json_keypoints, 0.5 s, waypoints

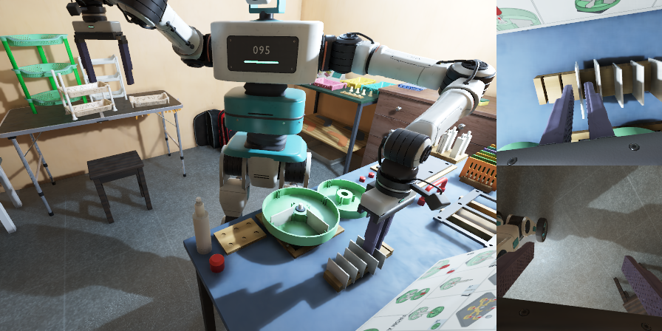R 183 -487 341, 0 0 -100, 0 -100 0, 128. L 453 324 50, 0 0 -100, 69 -72 0, 17. Base. Camera 927 127 517, -85 -18 -50, -21 98 0
{"right": {"points": [182.8, -486.9, 461.3, 182.7, -413.0, 341.2, 182.9, -561.0, 341.4]}, "left": {"points": [453.7, 324.6, 170.5, 466.0, 311.2, 50.5, 440.6, 337.7, 50.5]}, "base": [0.0, 0.0, 0.000]}

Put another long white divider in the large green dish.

{"right": {"points": [183.2, -487.1, 461.4, 183.2, -413.3, 341.3, 183.4, -561.3, 341.5]}, "left": {"points": [453.4, 324.4, 169.6, 461.5, 315.5, 49.6, 444.8, 332.9, 49.6]}}
